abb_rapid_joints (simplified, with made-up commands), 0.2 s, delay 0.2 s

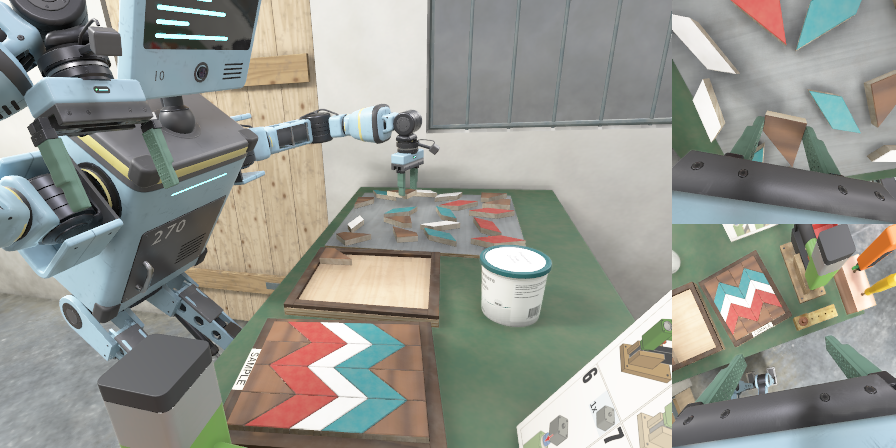R joints 163 66 -77 120 -70 115 -123, 399 -332 331, 33 -8 -94, -1 -100 8, 110. L joints 133 78 -94 85 91 -93 -12, 492 563 67, -1 0 -100, -33 -95 0, 54. Torso joints 265. Base. Camera 814 -640 444, -41 84 -36, 91 41 -7
T_ROB_R: MoveAbsJ [163.1,65.8,-76.9,119.9,-70.0,115.1,-122.7], v10, fine, tool0;
T_ROB_R: g_MoveTo 110.0;
T_ROB_L: MoveAbsJ [132.7,78.0,-94.5,85.3,91.1,-92.9,-11.8], v10, fine, tool0;
T_ROB_L: g_MoveTo 53.6;
Set_torso [265.4];
Set_base [0.0,0.0,0.0];

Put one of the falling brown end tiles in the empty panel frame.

T_ROB_L: MoveAbsJ [131.9,78.0,-92.5,95.4,91.7,-94.0,-18.8], v300, fine, tool0;
T_ROB_L: g_MoveTo 51.5;
